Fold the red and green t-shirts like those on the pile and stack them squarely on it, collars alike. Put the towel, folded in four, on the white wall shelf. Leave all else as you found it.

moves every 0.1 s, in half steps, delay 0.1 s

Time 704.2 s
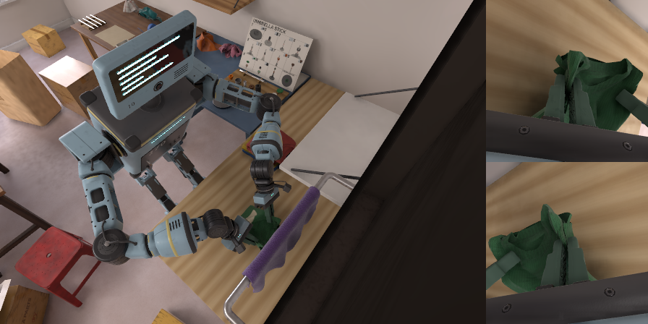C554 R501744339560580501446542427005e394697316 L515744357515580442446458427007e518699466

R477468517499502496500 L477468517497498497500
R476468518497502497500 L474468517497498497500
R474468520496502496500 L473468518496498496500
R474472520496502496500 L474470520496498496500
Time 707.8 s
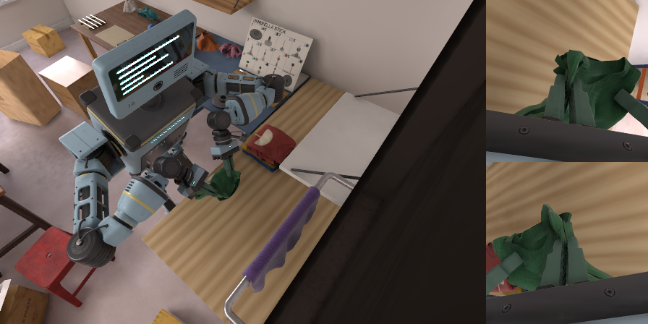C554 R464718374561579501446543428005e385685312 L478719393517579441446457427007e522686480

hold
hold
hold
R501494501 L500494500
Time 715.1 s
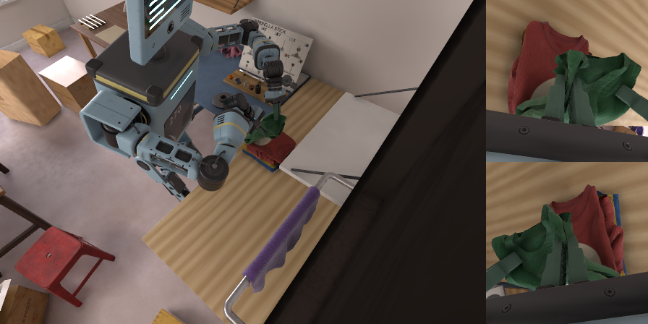C554 R515722450556583506446542427005e467681371 L529722468509583445446458427007e496674572

R521536482 L521536485501500501500
R520536483501498501500 L520534483501502501500
R519536485501498501500 L520536486503502503500
R517536486503500503500 L519536487
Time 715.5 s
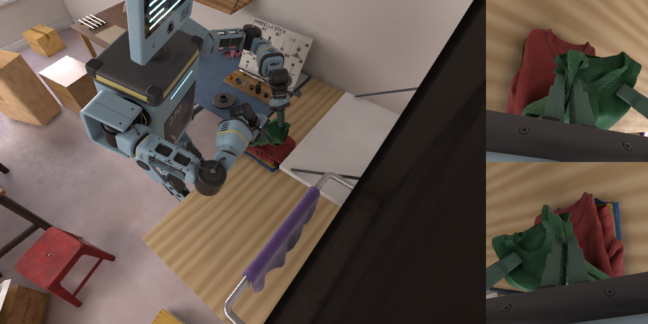C554 R520729446554583508446542427005e465684368 L534729465507584446446458427007e499678566

R517538486503500503500 L517538486503502503500
R517538486503498503500 L516538487
R514540489503498503500 L513540490501502504500
R511542492503498503500e490524501 L511542492
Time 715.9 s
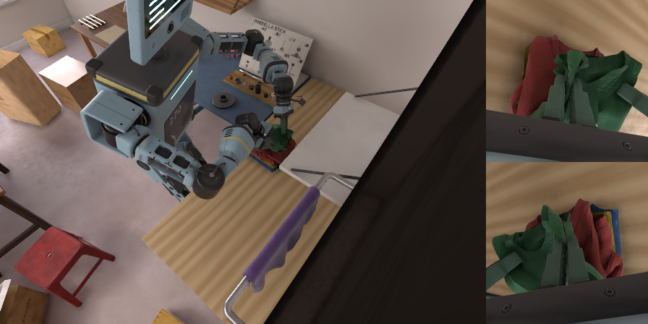C554 R523738443552584510446542427005e463687367 L537738462505585447446458427007e501682561

R509542494 L509542494
R506540494 L507540496
R503524497 L504526499
R500508500
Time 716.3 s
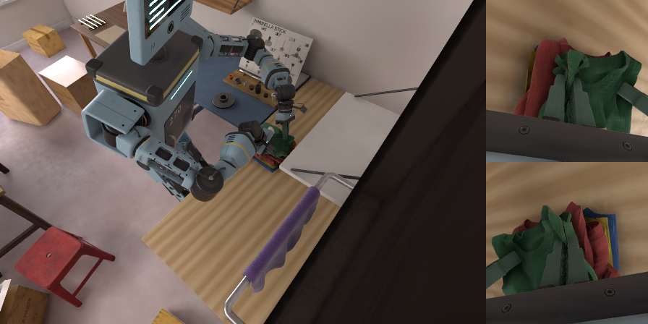C554 R525746442552585512446543427005e461692367 L539746461504585447446457427007e502686558

hold
hold
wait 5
R499502499496502504510 L501500501504502499505
R497504494494502506515 L503502503507502496513
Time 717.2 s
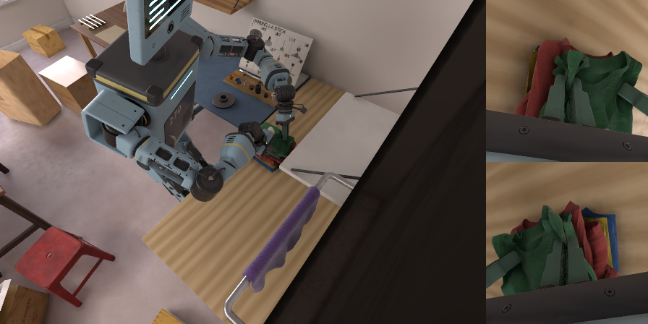C554 R525747442552585512446543427005e461692367 L539747461504585447446458427007e502686557

R496502493496500504500 L504500504
R494498491499500501508 L504498504501500499508
R496496493 L506496506
R496496493500500500508 L506496509500500500508
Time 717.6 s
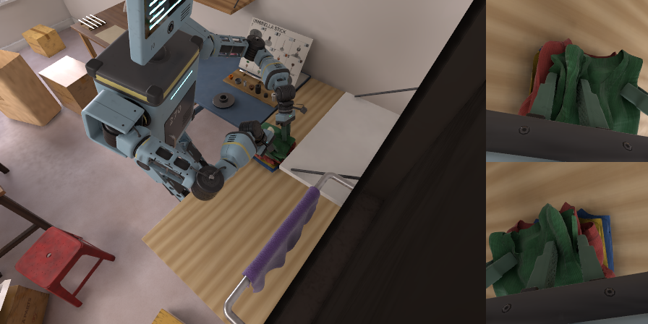C554 R524747441549587509445539426028e461692368 L540747462505587450445461426028e502686557

R494496494 L506496509
R494496494500500500504 L506496506500500500504
R497496494 L504498504
R496494496 L503496506
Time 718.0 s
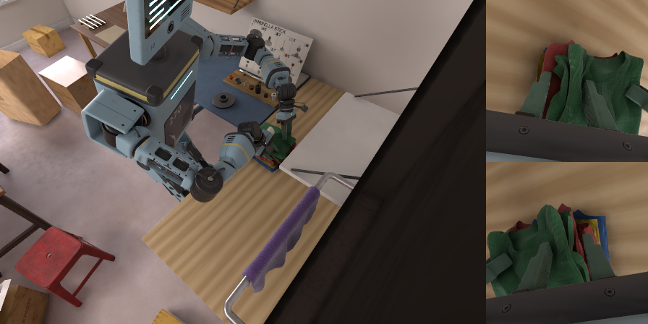C554 R523746439549587509445539426040e461691366 L541746463505587450445461426040e502685558

R490484496 L500484511
R483470497 L498470518
R477460497 L497460523
R477462497 L498460521
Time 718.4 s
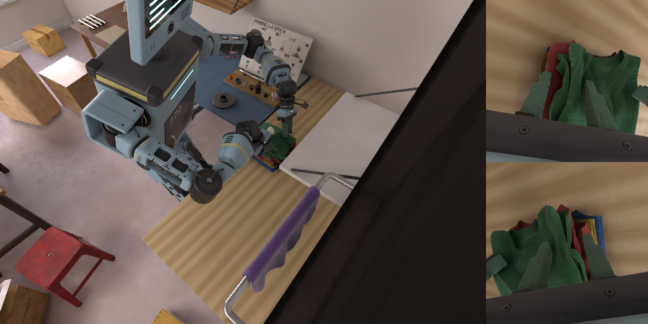C554 R521742438549587509445539426040e460690364 L541743466505587450445461426040e502683560

R486478497 L500474514
R496492499
hold
hold
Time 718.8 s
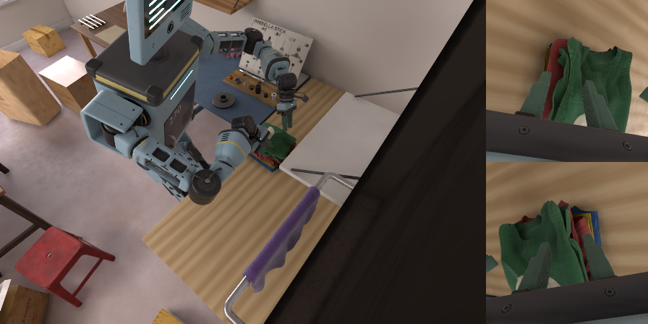C554 R518737438549587509445539426040e460687362 L541737469505587450445461426040e500680563

hold
hold
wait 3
R487476504504496510500 L493476513508504506500
R476452510507492518500 L488452525517506512500
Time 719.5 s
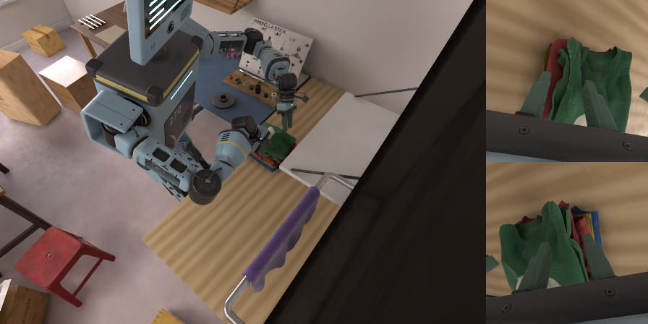C554 R517737438548587509444538426040e460687362 L541737469504587451445461426040e501680563

R472442511508490523500 L486442528520508514500
R467450512510490524500 L478450527518508516500
R466452514511490523500 L476452524518508516500e514468492
R464454512511492523500 L473454521520508517500
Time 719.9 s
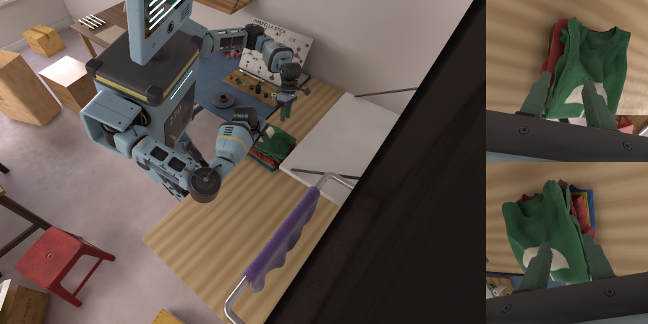C554 R511725440532593518444534425040e462682360 L537725475493593463444466425040e503675563

R464458512511492523500 L470456521518510519500
R467462512510492521500 L471462522517508517500
R479478510 L483478514510504510500
R493492504501498504500 L493492504504502504500
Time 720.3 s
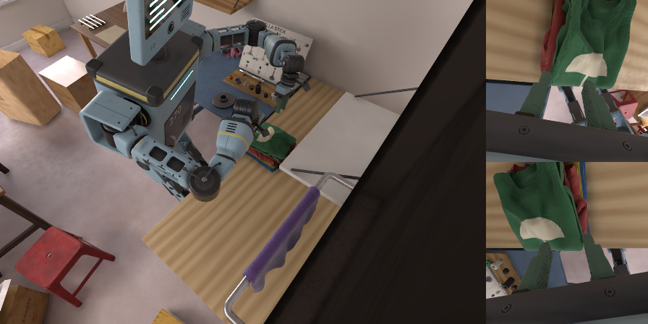C554 R504716443517595526443531424040e463678359 L531716480479595476443469424040e505669561

R499500501
hold
hold
hold
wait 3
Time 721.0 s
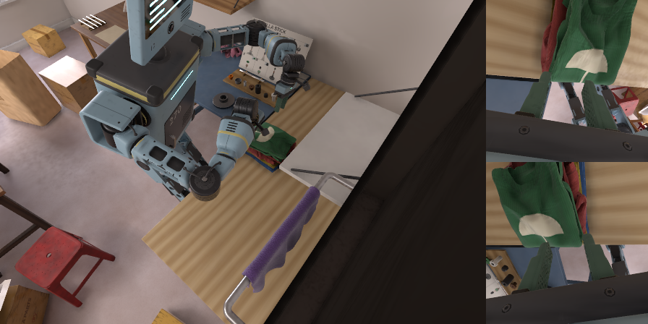C554 R503716443516595526443531424040e463678359 L531716480478595477443469424040e506669560

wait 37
R522512523494502503495 L515498524497500500500
R546524544486502505500 L529496547494500503500
R553534554480502505500 L535496556494500506500
R548538549480502505500 L531498548494500506500
